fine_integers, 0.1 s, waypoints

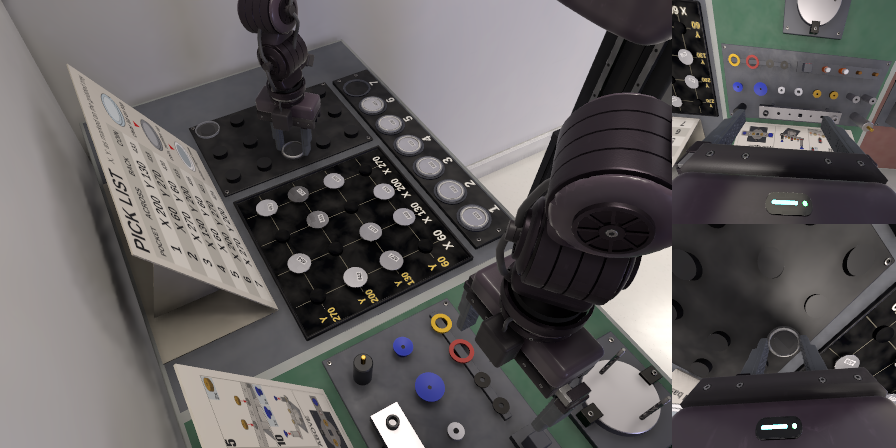R 388 -322 31, 0 0 -100, -70 71 0, 45. L 417 286 236, 0 0 -100, 0 100 0, 110. Base. Camera 658 396 742, -28 -55 -79, -88 47 -2
38797,-32205,3147,-11953,29031,37,4519,41720,28566,23631,6,-31394,23,11000,0,0,0

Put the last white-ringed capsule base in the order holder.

38719,-32275,3876,-12074,29044,-59,3825,41747,28489,23644,6,-31404,21,11000,61,69,3
